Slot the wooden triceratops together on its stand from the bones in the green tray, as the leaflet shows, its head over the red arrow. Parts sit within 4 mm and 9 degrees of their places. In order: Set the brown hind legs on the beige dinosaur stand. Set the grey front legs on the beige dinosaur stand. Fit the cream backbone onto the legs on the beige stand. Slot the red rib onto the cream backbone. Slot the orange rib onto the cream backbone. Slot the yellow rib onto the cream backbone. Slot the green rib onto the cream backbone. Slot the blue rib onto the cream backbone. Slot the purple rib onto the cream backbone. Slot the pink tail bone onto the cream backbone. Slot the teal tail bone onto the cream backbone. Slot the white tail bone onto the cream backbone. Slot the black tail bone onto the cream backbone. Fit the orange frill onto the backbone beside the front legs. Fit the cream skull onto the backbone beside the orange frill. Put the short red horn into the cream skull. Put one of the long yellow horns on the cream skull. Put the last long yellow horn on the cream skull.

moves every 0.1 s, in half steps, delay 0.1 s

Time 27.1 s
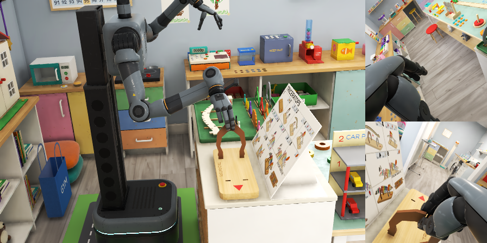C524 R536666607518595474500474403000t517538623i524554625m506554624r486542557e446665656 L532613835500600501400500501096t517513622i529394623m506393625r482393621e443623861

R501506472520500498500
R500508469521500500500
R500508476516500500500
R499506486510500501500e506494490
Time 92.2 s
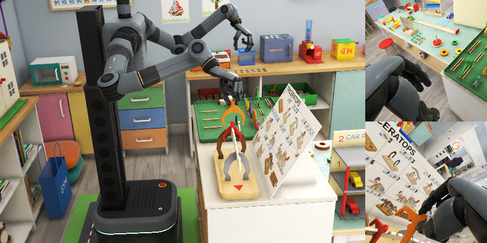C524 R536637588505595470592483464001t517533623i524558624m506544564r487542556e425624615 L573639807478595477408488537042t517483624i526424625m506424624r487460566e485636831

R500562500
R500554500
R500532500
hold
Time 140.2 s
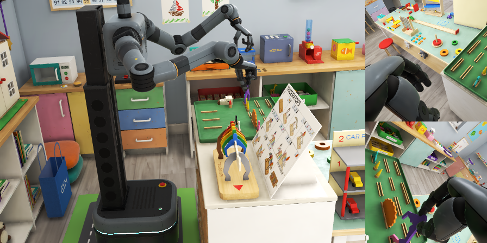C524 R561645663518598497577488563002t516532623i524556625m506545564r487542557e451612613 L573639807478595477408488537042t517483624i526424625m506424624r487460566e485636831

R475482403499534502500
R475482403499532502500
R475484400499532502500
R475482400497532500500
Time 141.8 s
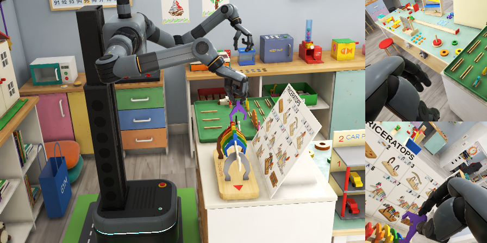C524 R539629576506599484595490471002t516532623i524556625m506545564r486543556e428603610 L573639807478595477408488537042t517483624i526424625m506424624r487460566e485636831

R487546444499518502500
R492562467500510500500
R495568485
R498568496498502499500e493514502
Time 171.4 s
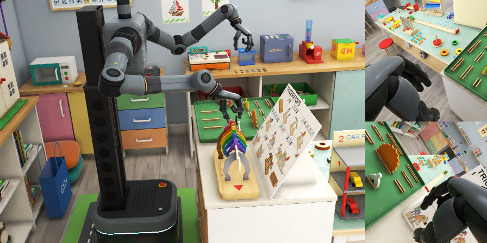C524 R545670641521596483591487540021t517520624i526572625m506544575r487540567e428616612 L573639807478595477408488537042t517483624i526424625m506424624r487460566e485637831

R513518546497464500500
R512516547496464499500
R511516546496466499500
R512516544497466500500
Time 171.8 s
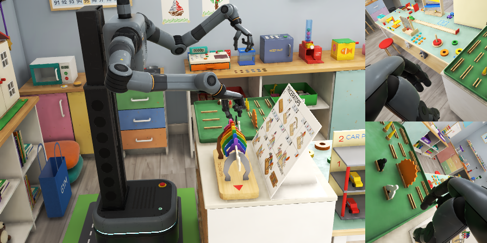C524 R547673650525596485579488560021t517520624i526572625m506544575r487540567e434613611 L573640807478595477408488537042t517483624i526424625m506424624r487460566e485637831

R513516546497464500500
R513516546494464500500
R513516546494464500500
R512516544497466500500
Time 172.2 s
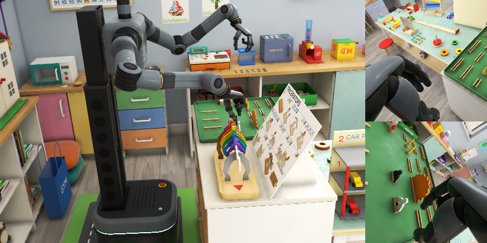C524 R551677661529595490558491581021t517520624i526572625m506544575r487540567e444613612 L573640807478595477408488537042t517483624i526424625m506424624r487460566e485637831

R512516544497466500500
R512514542496466499500
R510510535497472500500
R506510526497480500500
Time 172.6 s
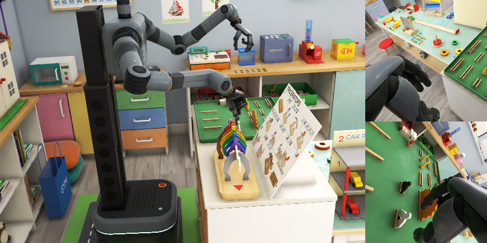C524 R553679669531595494539494592021t517520624i526572625m506544575r487540567e450617614 L573640807478595477408488537042t517483624i526424625m506424624r487460566e485637831

hold
R500504503
hold
hold
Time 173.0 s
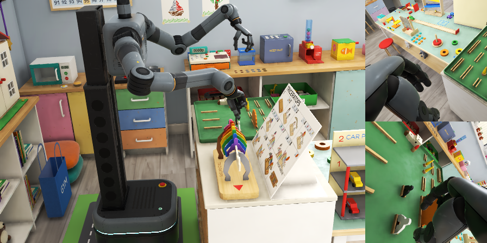C524 R553680672531595495533494594021t517520624i526572625m506544575r487540567e453619615 L573639807478595477408488537042t517483624i526424625m506424624r487460566e485637831

R500518500t500504500i500496500
R500536500t500506500i499493500
R500542500500498500500t500506500
R500536500t500505500i499493500
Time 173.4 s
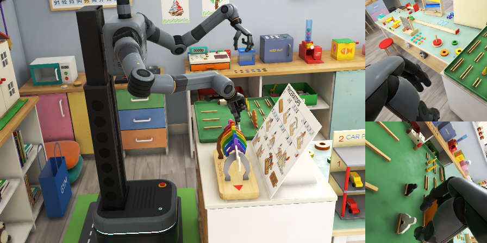C524 R553686672531595495532494594014t517525624i525566625m506544575r487540567e453622616 L573640807478595477408488537042t517483624i526424625m506424624r487460566e485637831

R499528502t500504500i499493500
R500520500t500504500i499493500
R500512500t500504500i499493499
Rt500505500i499493499
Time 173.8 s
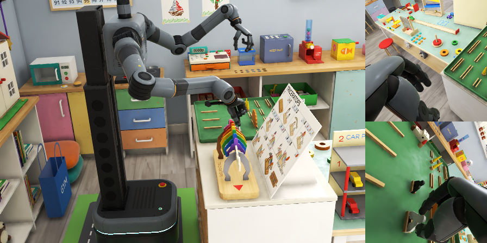C524 R553690672531595495532494595005t517529624i524558625m506544575r487540567e454624617 L573640807478595477408488537042t517483624i526424625m506424624r487460566e485637831

Rt500505500i500493500
Rt500501500i500498500
Rt501505498i500496497m500500499r500500499
R500500500t501509497i499491495m500500497r500500497
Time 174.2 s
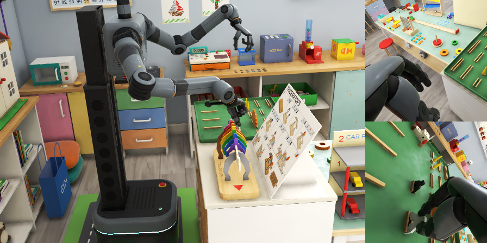C524 R553690672531595495532494595002t516531624i524555626m506544575r487540567e454624617 L573639807478595477408488537042t517483624i526424625m506424624r487460566e485637831

R500490500t501512496i499491494
R500476500i499491496m500500497r500500497
R500464500t502510497i499490496m500500497r500500497
R500456500t503509498i499489496m500500497r500500497
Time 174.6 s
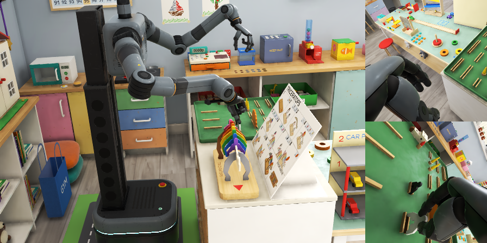C524 R553685672531595495532494595000t515533623i524555625m506544571r487540563e453622616 L573640807478595477408488537042t517483624i526424625m506424624r487460566e485637831

R500458500m500500497r500500497
R500466500
R500482500m500500497r500501497
hold
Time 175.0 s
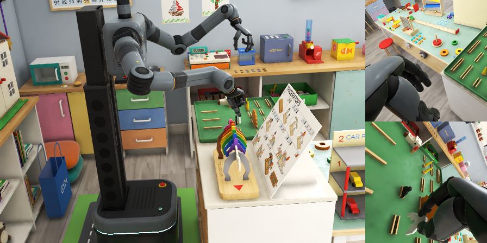C524 R553678672531595495532494595000t515533623i524555625m506544568r487540560e453618615 L573640807478595477408488537042t517483624i526424625m506424624r487460566e485637831

hold
Rt504510497m500500497r500501498
R500500500502502501500
R498496490501510498500
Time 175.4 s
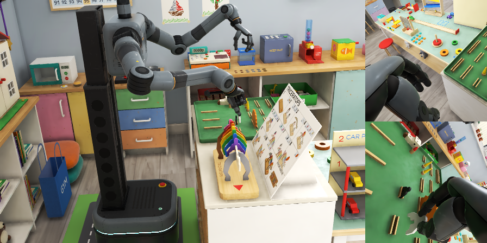C524 R553677672531595495533494594000t516533623i524555625m506544564r487542557e453618615 L573640807478595477408488537042t517483624i526424625m506424624r487460566e485637831

R494492479501518498500
R488488468500528500500
R487482463500534500500
R487480460501536498500
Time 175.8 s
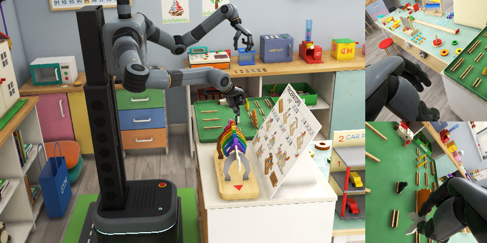C524 R551674666530595490550494586000t516533623i524555625m506544564r486542557e447613613 L573640807478595477408488537042t517483624i526424625m506424624r487460566e485637831

R487482463501536498500
R487482460501538498500
R488480458501538498500
R487482460500538500500
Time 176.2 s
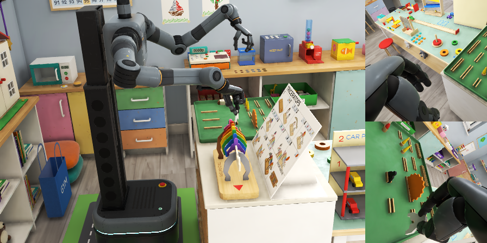C524 R549669656527595483572492569000t517533623i524555625m506544564r486542556e439609611 L573640807478595477408488537042t517483624i526424625m506424624r487460566e485637831

R487482460500538500500
R488482458500538500500
R488482458500536500500
R488482458500536500500
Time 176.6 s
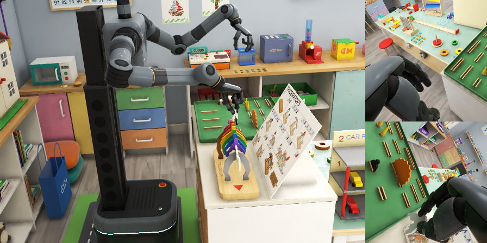C524 R546665647521595477588492546000t517533623i524555625m506544564r486542556e433609610 L573640807478595477408488537042t517483624i526424625m506424624r487460566e485637831

R488482458498538499500
R488482458498538499500
R487482460501538498500
R487480460500538500500
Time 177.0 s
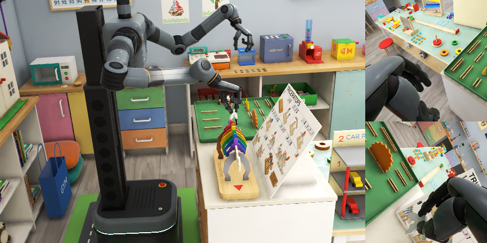C524 R543661639516595472597491523000t517533623i524555625m506544564r486542556e430611611 L573640807478595477408488537042t517483624i526424625m506424624r487460566e485637831

R488480458500538500500
R490480457500538500500
R488482458500538500500
R488482458500538500500
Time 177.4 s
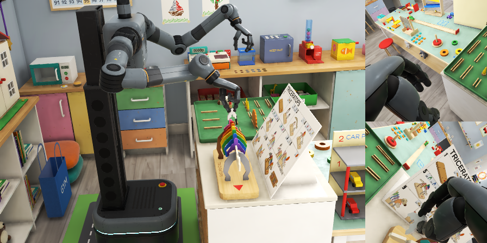C524 R541656630508595470599490495000t517533623i524555625m506544564r486542556e428613611 L573640807478595477408488537042t517483624i526424625m506424624r487460566e485637831

R488482458500536500500e504492498
R488490458500536500500
R490500460500536500500
R492520472500526500500
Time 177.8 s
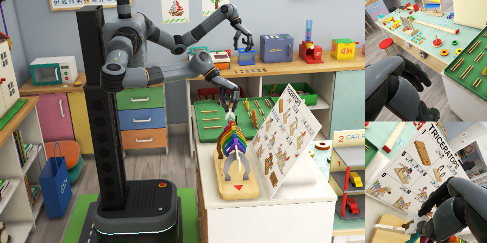C524 R537653620499595470593490465000t517533623i524555625m506544564r486542556e429613611 L573639807478595477408488537042t517483624i526424625m506424624r487460566e485636831

R496534483497514500500
R498528493
R498512499500502500500
hold
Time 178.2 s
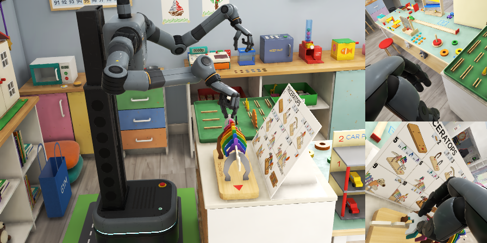C524 R537658617497595469591490459000t517533623i524555625m506544564r486542556e430615612 L573640807478595477408488537042t517483624i526424625m506424624r487460566e485637831

hold
R500506500500492500500
R501510498500488500500
R498514499500490500500
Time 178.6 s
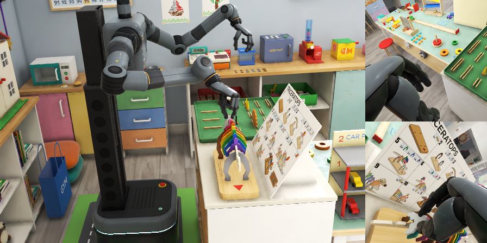C524 R537659617498595469592490463000t517533623i524555625m506544564r486542556e429615612 L573640807478595477408488537042t517483624i526424625m506424624r487460566e485637831

R500516500
R500520500
R500524500
R500526500
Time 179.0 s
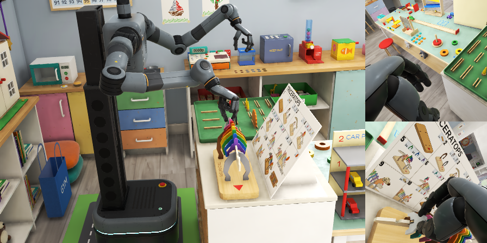C524 R537662617499595469593490465000t517533623i524555625m506544564r486542556e428616612 L573640807478595477408488537042t517483624i526424625m506424624r487460566e485637831

R500522500
R500514500e501496498
hold
hold
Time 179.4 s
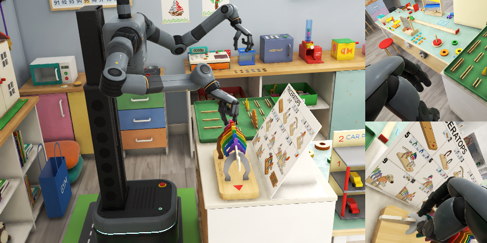C524 R537665617499595469593490465000t517533623i524555625m506544564r486542556e428617612 L573640807478595477408488537042t517483624i526424625m506424624r487460566e485637831

hold
R500504500
Rt502505499i500494498
Rt500499500i500499500
Ri500501500
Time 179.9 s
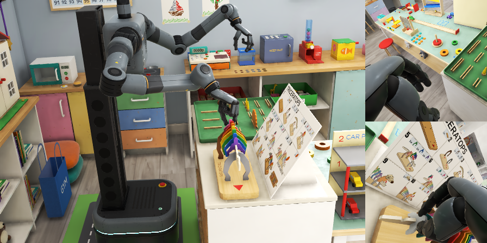C524 R537665617499595469593490465001t517533623i524555625m506544564r486542556e428617612 L573639807478595477408488537042t517483624i526424625m506424624r487460566e485637831

Rt500498500i500502500
Rt500498500i500502500
Rt500497500i500503500
Rt500496500i500504500
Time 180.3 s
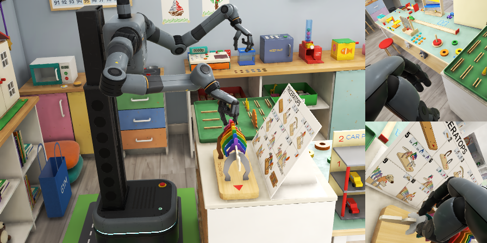C524 R537665617499595469593490465004t516530623i524557625m506544564r486542556e428617612 L573640807478595477408488537042t517483624i526424625m506424624r487460566e485637831

Ri500504500
Rt500499500
Rt500501500i500503500m500499505r500499504
Rt500502500m500500506r500499505
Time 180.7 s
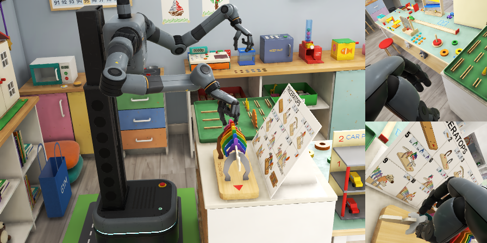C524 R537666617499595469593490465010t516527623i525562625m506544564r487542557e428617612 L573640807478595477408488537042t517483624i526424625m506424624r487460566e485637831

Ri500502500m500500506r500499505
Rm500500506r500499506
Rt501500500m500500505r500499505
hold
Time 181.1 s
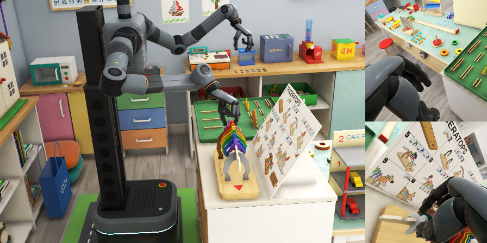C524 R537666617499595469593490465009t516529623i525564625m506543572r487540564e428617612 L573640807478595477408488537042t517483624i526424625m506424624r487460566e485637831

R501504508500496500500t501494500i501506500r500500502
R503506524499488502500t500492500i501509500m500500501
R507510541496478502500
R511514554494468500500
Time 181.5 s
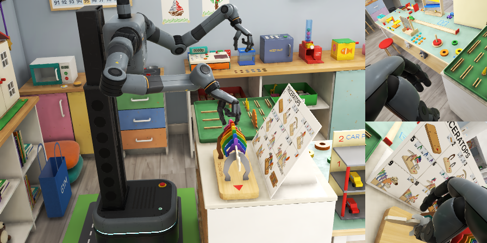C524 R538666622501595468596490473019t517522623i526571625m506543575r487540566e429617612 L573639807478595477408488537042t517483624i526424625m506424624r487460566e485637831

R512516563496464499500
R513516564496462499500
R512516563494462500500
R511516564494462500500
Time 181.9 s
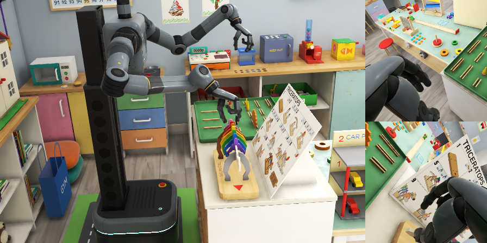C524 R540669634509593466599489497021t517521623i526573625m506543575r487540566e430617612 L573639807478595477408488537042t517483624i526424625m506424624r487460566e485637831

R512514566494464500500
R512516566496464502500e524496500
R513516564496462502500
R512516563496462499500
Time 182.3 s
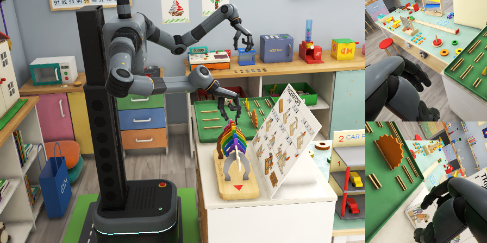C524 R543672648517592465596491525021t517520623i526573625m506543575r487540566e434618612 L573639807478595477408488537042t517483624i526424625m506424624r487460566e485637831

R512516563496462499500
R512516563494462500500
R512516563496462502500
R512516563496462502500
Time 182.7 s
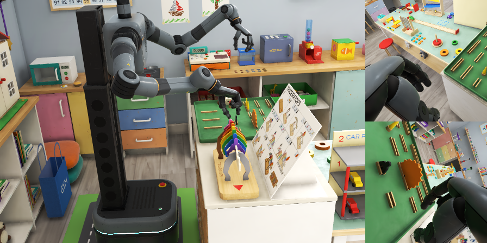C524 R546675664528590468584493554021t517520623i526573625m506543575r487540566e441620613 L573640807478595477408488537042t517483624i526424625m506424624r487460566e485637831

R512514563494462500500
R512514563496464499500
R512516563496464502500
R512516563496462502500
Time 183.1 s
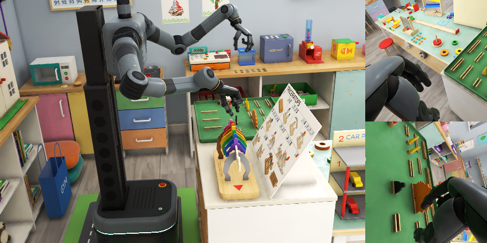C524 R549678677536589473566497575021t517520623i526573625m506543575r487540566e449622615 L573639807478595477408488537042t517483624i526424625m506424624r487460566e485637831

R513514561494462500500
R512516560494464500500
R511512554497468500500
R509510542499476502500
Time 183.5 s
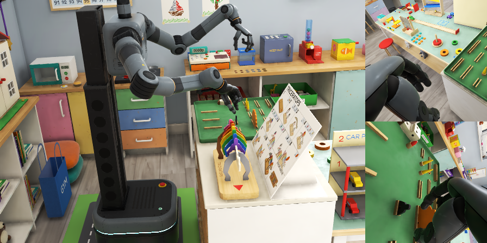C524 R552681689542588478546500589021t517520623i526573625m506543575r487540566e456623618 L573640807478595477408488537042t517483624i526424625m506424624r487460566e485637831

R503508527499484502500
R501504511
hold
hold
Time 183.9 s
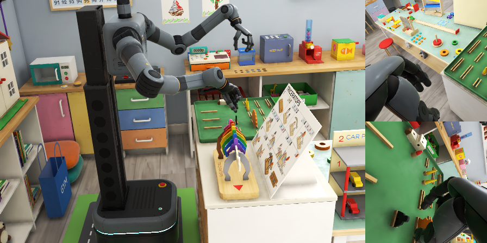C524 R553681694543588482537501593021t517520623i526573625m506543575r487540566e461623620 L573640807478595477408488537042t517483624i526424625m506424624r487460566e485636831

R500520500t500503500i500497500
R500536500t500505500i499495500
R500542500
R500538497t500504500i499495500
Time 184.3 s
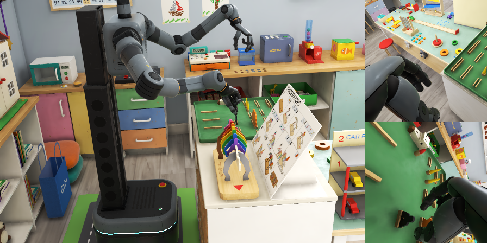C524 R553687694543589482537501593015t517524623i525569625m506543575r487540566e461626621 L573640807478595477408488537042t517483624i526424625m506424624r487460566e485636831

R498528499t500503500i499495500
R498520499t500503500i499495500
R499512502t500503500i499494500
Rt500503500i499494500
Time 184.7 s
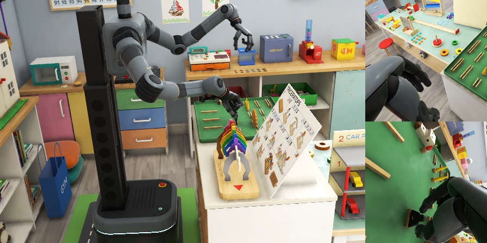C524 R553691694543588482537501593009t517528623i525563625m506543575r487540566e460628622 L573640807478595477408488537042t517483624i526424625m506424624r487460566e485636831

Rt500503500i499494500
Rt500504500i499494499
Rt500499500i500498499
R501500498t501504499i500495498m500500499r500500499
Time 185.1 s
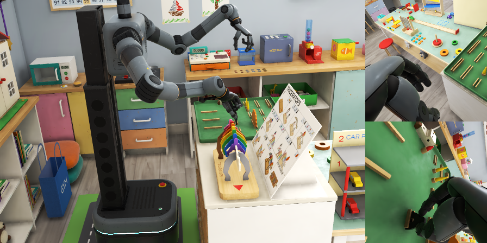C524 R553691694543588482537501593005t517530624i524558625m506543575r487540566e460629622 L573640807478595477408488537042t517483624i526424625m506424624r487460566e485636831

R501490498t501506498i500494498m500500497r500500497
R500476500t501507498i500493498
R499464502m500500497r500500497
R500458500t500502500i500497499m500500497r500500497
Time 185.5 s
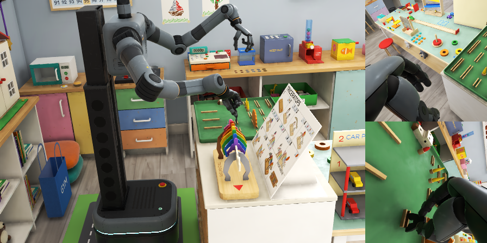C524 R553687694543588482537501593001t517532623i524555624m506544572r487540564e461626621 L573640807478595477408488537042t517483624i526424625m506424624r487460566e485637831

R500458500m500500497
R500464500m500500497r500501498
R500480500t501504499i500496499
R500496500
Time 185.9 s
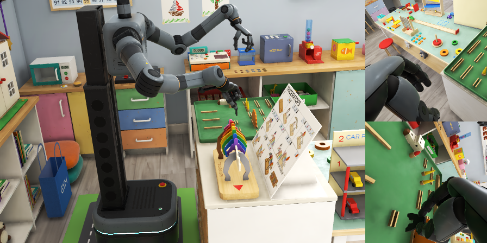C524 R553679694543588482537501593002t516531623i524555624m506544568r487541561e461622619 L573640807478595477408488537042t517483624i526424625m506424624r487460566e485636831

hold
hold
R496498486501508498500
R493494471501518498500
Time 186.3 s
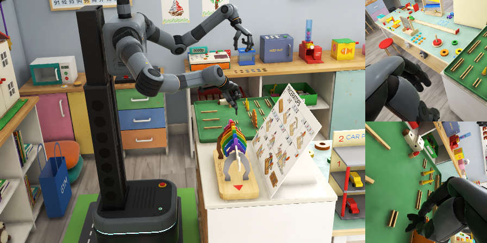C524 R553679693543588481539501592002t517531623i524555625m506544568r487541561e460621619 L573640807478595477408488537042t517483624i526424625m506424624r487460566e485636831

R490492457501528498500
R488490450501534496500
R487488444501538496500i500495498r500500499
R487488441503538497500t501505499i500494498m500501499
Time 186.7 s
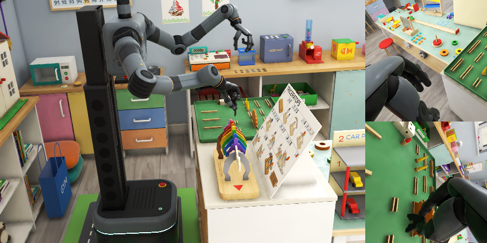C524 R550676684540588474557499582002t517531623i524555625m506544568r487541561e454622617 L573640807478595477408488537042t517483624i526424625m506424624r487460566e485636831

R487486444503538497500t501506499i500493498m500501498r500501498
R488488443501538496500t501507498i499493497m500500497r500501498
R488488443501538496500t501509498i499492497m500500497r500501498
R488488443503538497500i499491496r500501498
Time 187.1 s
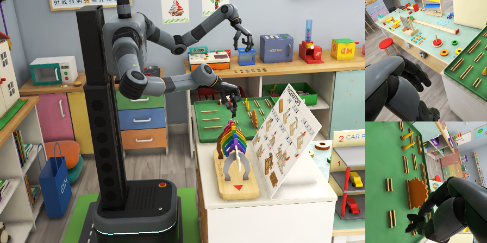C524 R547673669532588464580495560001t516532623i524554624m506544565r487542558e444621614 L573640807478595477408488537042t517483624i526424625m506424624r487460566e485636831

R487486444503536497500t502509498e477486493
R487488444501536496500t502509498m500501499e480484493
R488488443501538496500
R488488443501538498500
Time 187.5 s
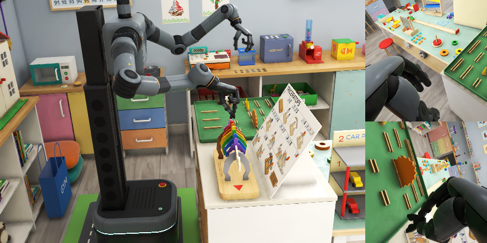C524 R544669657524588459593491536001t516532623i524554624m506545564r486543557e439619613 L573640807478595477408488537042t517483624i526424625m506424624r487460566e485636831

R487486441501538498500
R487486441501538496500
R490486441501538496500
R490488441503538497500
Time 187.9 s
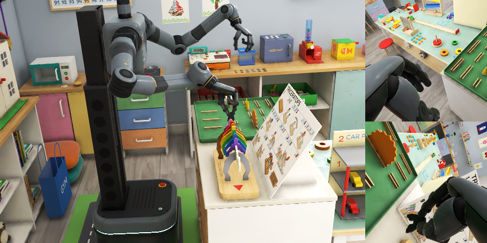C524 R542666645515588455599489512002t516532623i524554624m506545563r486543557e436619613 L573640807478595477408488537042t517483624i526424625m506424624r487460566e485636831

R487488441501538498500
R487486441501538498500
R488486443501538498500
R489488446500536497500e501496498
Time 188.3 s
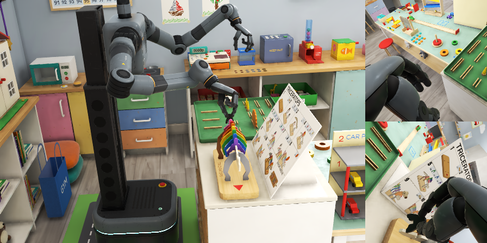C524 R538663631502589455597487480001t516532623i524554624m506545563r486543557e434619613 L573640807478595477408488537042t517483624i526424625m506424624r487460566e485636831

R491490455500528497500
R495494466501520498500t503508498i499492497
R497498482501512498500t503505499i500495498
Rt503504499i500496499m500499502r500499501
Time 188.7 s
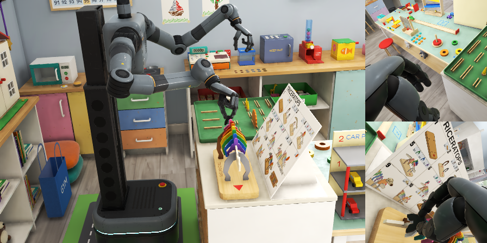C524 R537661624497590456592486465002t516532623i524554624m506545563r486543557e434619613 L573640807478595477408488537042t517483624i526424625m506424624r487460566e485636831

Rm500499503r500499502
Rt501504499
Rm500500502r500499502
R500506500499496502500
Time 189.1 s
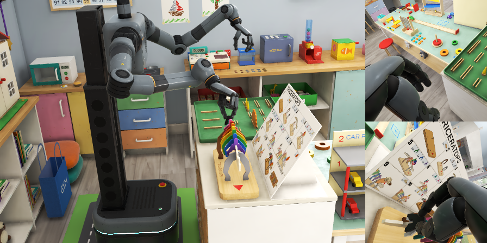C524 R537661624497589456592486464002t517531623i524555625m506544566r487542559e434619613 L573640807478595477408488537042t517483624i526424625m506424624r487460566e485636831

R500512500499494502500
R499516502500496500500
R499518502
R500520500
